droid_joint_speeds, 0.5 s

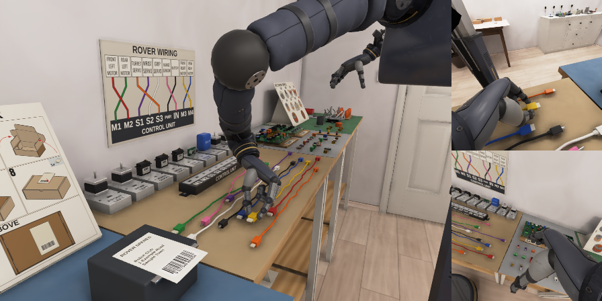R joints 86 82 -91 117 99 -46 13, 466 -275 289, -13 31 -94, 92 39 0, 96, tips 15 -12 123, 21 106 124, 4 106 125, -13 107 122, -28 104 102. L joints 14 66 -57 104 77 -101 -104, 179 420 29, -27 47 -84, 87 50 0, 4, tips 15 -33 124, 16 -59 126, 7 -44 64, -10 -41 57, -21 -41 52. Torso joints 812. Base. Camera -299 825 335, 80 -54 -25, -55 -83 2

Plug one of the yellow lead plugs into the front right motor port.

[0.00, 0.00, 0.00, 0.00, 0.00, 0.00, 0.00, 0.00, 0.000, 0.000, 0.000, 0.000, 0.000, 0.000, 0.000, 0.000, 0.000, 0.000, 0.000, 0.000, 0.000, 0.000, 0.000, 0.01, 0.08, 0.03, 0.11, 0.06, -0.03, 0.04, 1.00, 0.000, 0.008, 0.004, -0.002, -0.008, 0.002, 0.000, -0.002, 0.003, 0.000, -0.003, 0.002, 0.000, 0.000, 0.000, 0.000, 0.000, 0.000, 0.000]
